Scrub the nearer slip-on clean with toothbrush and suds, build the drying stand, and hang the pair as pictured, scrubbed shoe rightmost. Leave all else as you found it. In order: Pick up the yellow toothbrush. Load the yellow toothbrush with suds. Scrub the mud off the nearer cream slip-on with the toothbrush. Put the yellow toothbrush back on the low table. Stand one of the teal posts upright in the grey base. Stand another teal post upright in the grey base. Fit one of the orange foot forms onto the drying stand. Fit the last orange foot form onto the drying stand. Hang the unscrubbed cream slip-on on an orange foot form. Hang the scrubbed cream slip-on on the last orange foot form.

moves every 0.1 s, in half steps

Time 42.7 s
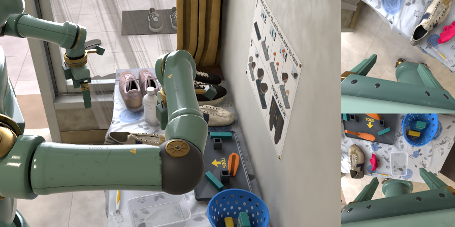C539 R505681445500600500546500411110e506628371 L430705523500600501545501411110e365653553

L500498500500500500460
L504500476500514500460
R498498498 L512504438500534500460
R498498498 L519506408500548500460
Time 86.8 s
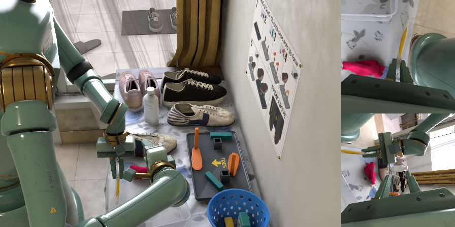C539 R486705462468529590491404527040e447680368 L462748473501597475400499495011e425698549

L500558502498500498500
L502536502
L502520502
L500508500
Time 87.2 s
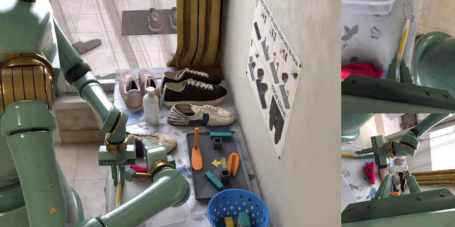C539 R486705462468529590491404527040e447680368 L462755473502597474400500495011e423699548

L498504500
R500500500
hold
hold
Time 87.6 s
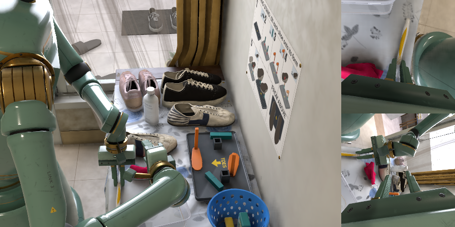C539 R486705462468529590491404527040e447680368 L462755473502597474400500495011e423699548

R500498500500500500490 L498504500500500500519
hold
L498504500
hold
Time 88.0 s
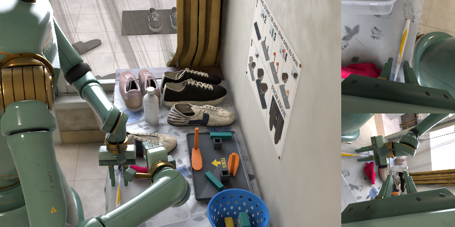C539 R487705462468529590491404527030e447680368 L463755473502597474400501495029e423699548

hold
hold
R508506504490504500500 L496486500
R522518510472510504500 L496452500
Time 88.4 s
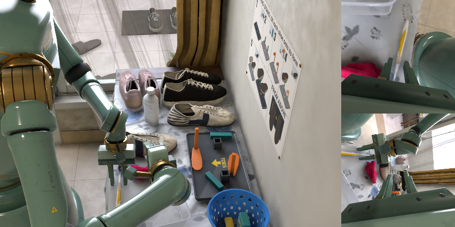C539 R487706463469531590492405530030e448680368 L462754473502597474400500495030e423699548

R534528514456516506500 L500420500
R542532514448522506500 L500408500
R544532514446526504500 L500406500
R546532512448528504500 L500408500
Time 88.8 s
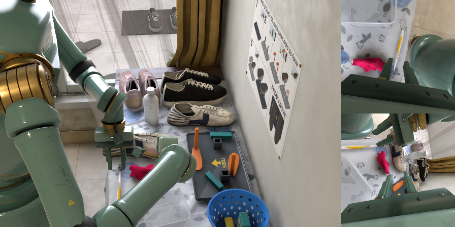C539 R497713467480563575504424565030e458677369 L462733473502596474400501495030e427697549

R546532512448528502500 L500422500
R546532512450530500500 L500442500
R548528512450534498500 L500466500
R548528510452536496500 L500486500
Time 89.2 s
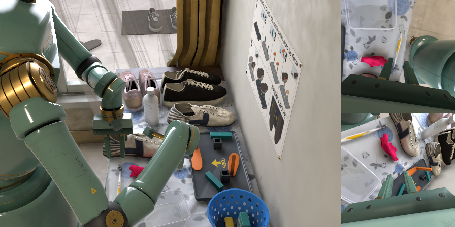C539 R507720470494586550522452585030e471676378 L462723473502597474400501495030e432695549

R546526510452536494500 L500496500
R544526510454536492500
R546524512456538490500
R546522512456538488500
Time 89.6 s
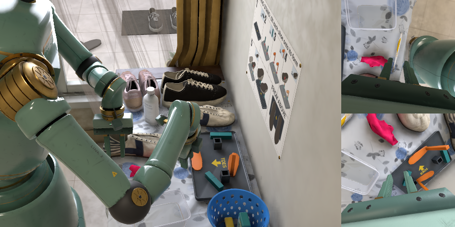C539 R516726472508598518544480588030e481677393 L462723473502597474400501495030e433694549

R544522510458538484500
R544522510458538480500
R544520510460538480500
R542518512462538478500
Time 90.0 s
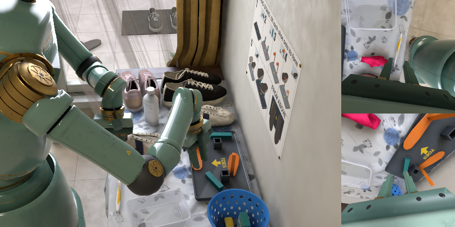C539 R526731474522596484566497575030e488677412 L462723473502597474400501495030e433694549

R540520512462536476500
R538518512464534474500
R532512510470526476500
R520508506480518484500
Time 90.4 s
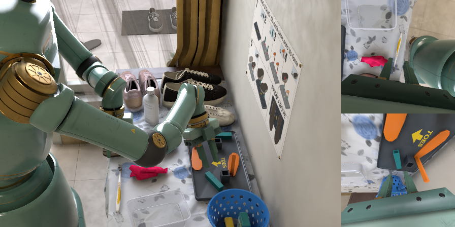C539 R534734477531584456581501559030e489676433 L462723473502597474400500495030e433694549

R510506504490512490500
hold
hold
hold
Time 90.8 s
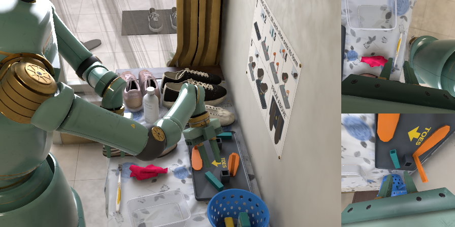C539 R535734477532582452583500556030e488675437 L462723473502597474400501495030e433694549

hold
hold
R494534504
R492568508500500502500
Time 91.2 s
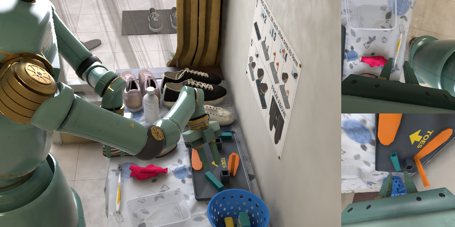C539 R534739478532582452583500556030e488676438 L462723473502597474400501495030e433694549

R492574506502500502500
R496560504
R498540502
R498522502
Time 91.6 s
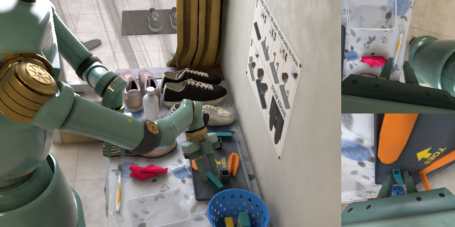C539 R534751478531582453583500556030e484677445 L462723473502597474400500495030e433694549

R498510500
hold
hold
R500502500500500502470
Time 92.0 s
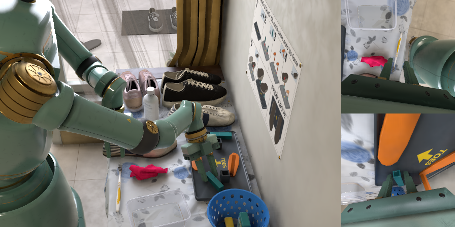C539 R534751478532582453583500556030e484677445 L462723473502597474400501495030e433694549

hold
R498502500500500500500
hold
hold
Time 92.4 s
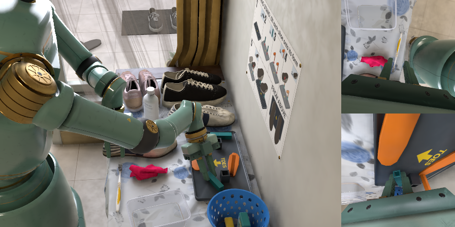C539 R534751479532582453583500556017e484677446 L462723473502597474400500495030e433694549

hold
R498466500502502500500
R498434500504504496500
R504428498508510488500
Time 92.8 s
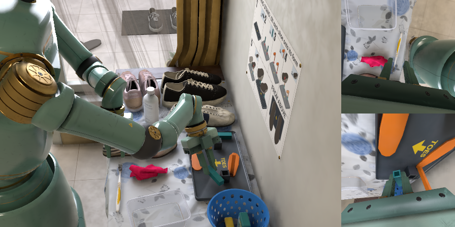C539 R534745479532583454584498555017e486678441 L462723473502597474400500495030e433694549

R506442498514518480500
R508462500520528472500
R508478498526534466500
R508486498530536464500e498510466
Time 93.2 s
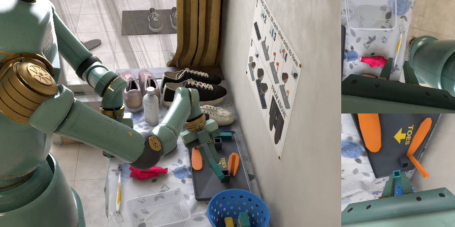C539 R536736478541582461590471532017e486679434 L462723473502597474400500495030e433694549

R510486498534536466500
R510488500534534468500
R508488500536534468500
R508488500538534468500
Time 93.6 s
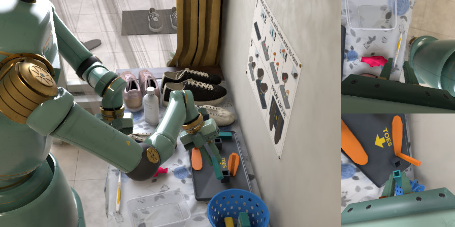C539 R538734478550581469586448502017e485682427 L462723473502597474400500495030e433695549

R508486500538534470500
R508486500538532472500
R510486500540532472500
R508488498542532474500
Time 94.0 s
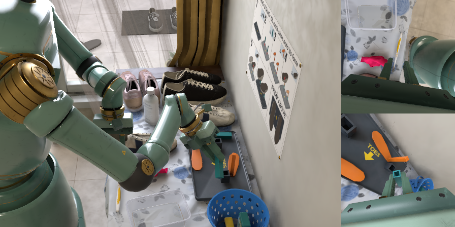C539 R540731478561577480566437460017e482685421 L462723473502597474400500495030e433695549

R508486500544530476500e488508470
R508486500546530478500
R508486500546530480500
R508486500548528480500
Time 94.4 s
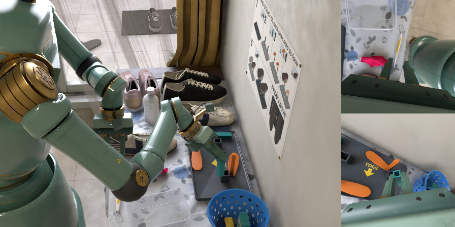C539 R542728478568572489547446430017e479687416 L462723473502597474400500495030e433694549

R506486500548528480500
R506486500550526482500
R508486500550526484500e484508476
R508488500550524486500
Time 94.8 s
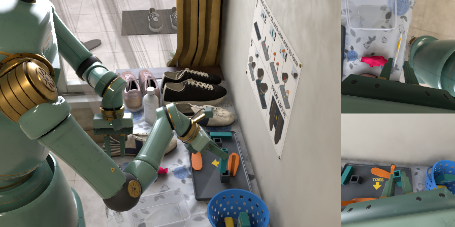C539 R544725478577564501522476405017e474690410 L462723473502597474400500495030e433694549

R506490500548522488500
R504500500540518492500
R504512500528512494500
R502520500514506496500
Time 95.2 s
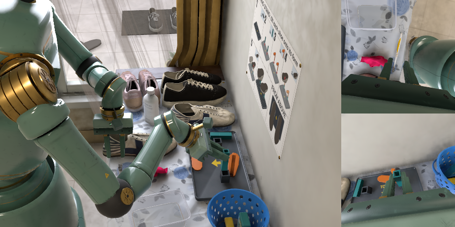C539 R545727478580559508509501400017e470692408 L462723473502597474400500495030e433694549

R500518500506502498500
R498510500
hold
hold
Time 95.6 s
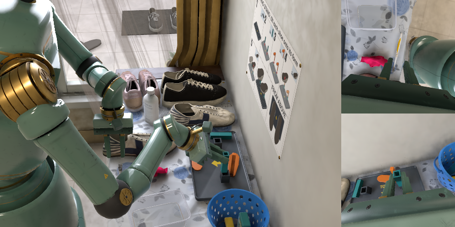C539 R545729478581559508509502400017e469692407 L462723473502597474400500495030e433694549

hold
hold
hold
hold
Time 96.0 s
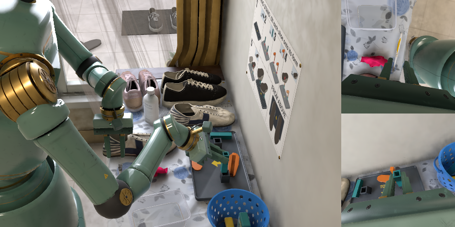C539 R545729478581559508509502400017e469692407 L462723473502597474400500495030e433694549

hold
R502500500500500498500
R504504500
R504508500500500498500
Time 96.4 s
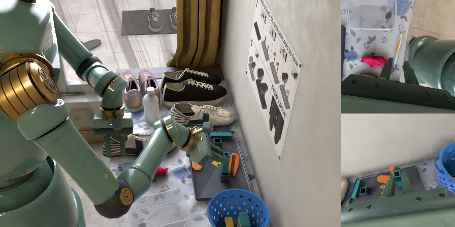C539 R546729478581558508509502400017e470692408 L462723473502597474400500495030e433694549

R504510498
R502510498
R500510500
R498508500
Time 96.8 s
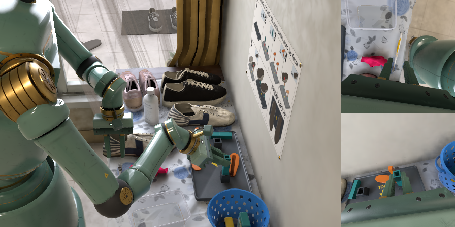C539 R546732478581557508509502400017e469693408 L462723473502597474400500495030e433694549

R498506500500500500500
hold
hold
hold
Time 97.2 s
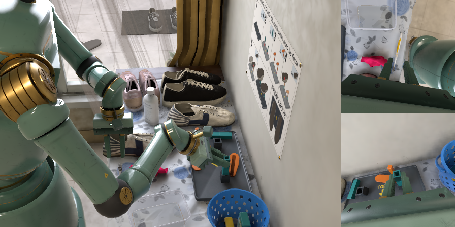C539 R546733478582557508509501400017e469693408 L462723473502597474400500495030e433694549

R500508500e504496502
R498520500e504498504
R498524500e500500504
R498524500e498504506
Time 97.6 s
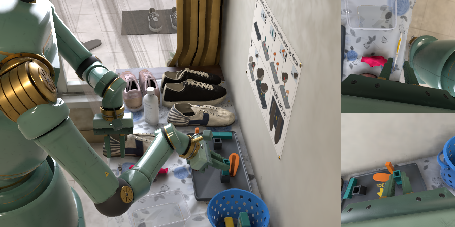C539 R546736478582557508509501400017e469692409 L462723473502597474400500495030e433694549

R498518500e500502504
R498512500
hold
hold
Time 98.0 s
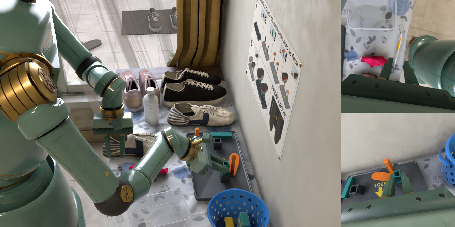C539 R546739478582557508509501400017e469693409 L462723473502597474400501495030e433694549

hold
R498502500500500500515
hold
hold
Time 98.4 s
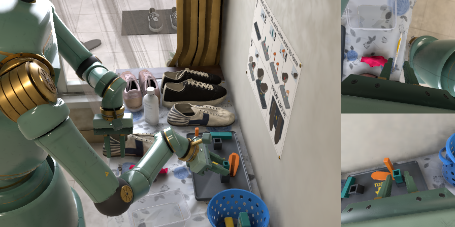C539 R546739478582557508509501400032e469693409 L462723473502597474400500495030e433694549

hold
hold
hold
R488482498 L512496516502490500500
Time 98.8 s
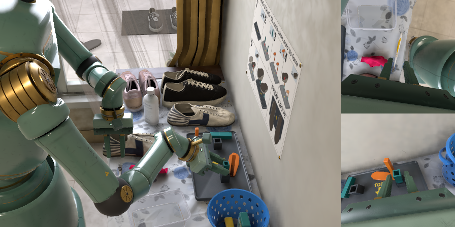C539 R546739478582557508509501400032e469693409 L462723474502597474400500494030e433694549

R466452498 L534488542504470502500
R456430496 L550482564506456502500
R460418498e486502482 L557482576508448500500e508486538
R474424498e496500492 L561482580508446498500
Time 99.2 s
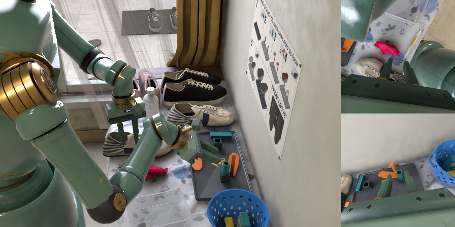C539 R538724478582557508509502400032e466694405 L474719488509598480408501461030e435692556

R488442498 L563482582506444498500
R496466500 L563480582506444498500
R498484502 L563480582504444496500
R500494500 L563480582504446494500
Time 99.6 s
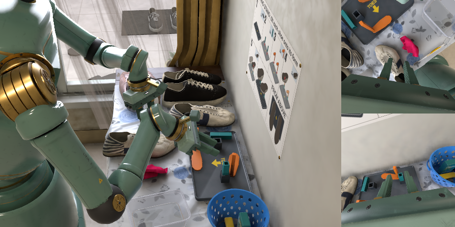C539 R537718477582557508509501400032e466694405 L487715506518598489432505427030e437687565

L563480582502446494500e504484528
L563480580502444492500e502486522
L561480580500444490500e502486522
L561478582498446488500e504486522
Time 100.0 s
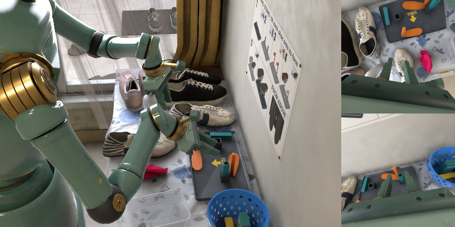C539 R537718477582557508509501400032e466694405 L499712521525597497462507408030e438684570

L563478582498446488500e504488518
L563480580498446488500
L561478580496446486500
L559478580494448484500
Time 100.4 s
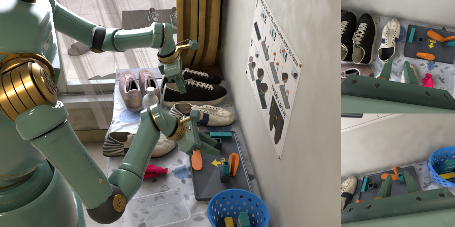C539 R537718477582557508509501400032e466694405 L515706541534594508508506400030e439681573

L557480576494452484500
L550482562496460486500
L536486544496472488500
L520492526498484492500
